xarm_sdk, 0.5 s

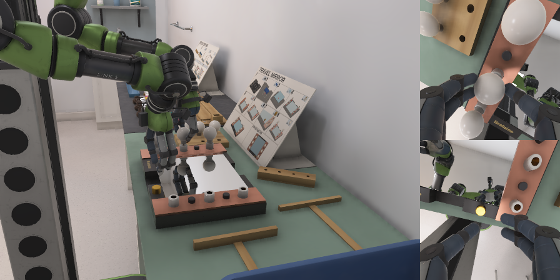R 194 -123 132, 0 0 -100, 34 -94 0, 31, tips 0 -24 145, 12 23 146, -12 23 146. L 313 140 104, -8 26 -96, 29 -92 -27, 38, tips 0 28 145, 12 -26 147, -12 -27 146. Base. Camera 90 -908 505, 27 89 -37, 96 -28 3
right.set_servo_cartesian([194.5, -122.9, 132.0, 179.8, -0.2, 19.7])
right.set_gripper_position(207)
right.move_thumb(0.0, -24.4, 145.1)
right.move_index(11.5, 23.4, 146.3)
right.move_middle(-11.5, 23.3, 146.2)
left.set_servo_cartesian([313.4, 139.9, 103.8, -164.4, -0.3, 17.5])
left.set_gripper_position(254)
left.move_thumb(0.0, 28.3, 145.0)
left.move_index(11.5, -26.0, 146.7)
left.move_middle(-11.5, -26.9, 146.4)
base.move(0.0, 0.0, 0.0)

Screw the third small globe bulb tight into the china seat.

right.set_servo_cartesian([194.3, -123.0, 132.0, 179.8, -0.2, 19.7])
right.set_gripper_position(206)
right.move_thumb(0.0, -24.5, 145.1)
right.move_index(11.5, 24.2, 146.2)
right.move_middle(-11.5, 23.1, 146.1)
left.set_servo_cartesian([310.9, 140.3, 103.5, -164.0, 0.0, -47.6])
left.set_gripper_position(151)
left.move_thumb(0.0, 17.2, 141.9)
left.move_index(11.5, -15.9, 143.7)
left.move_middle(-11.5, -15.9, 143.5)
base.move(0.0, -0.1, 0.0)
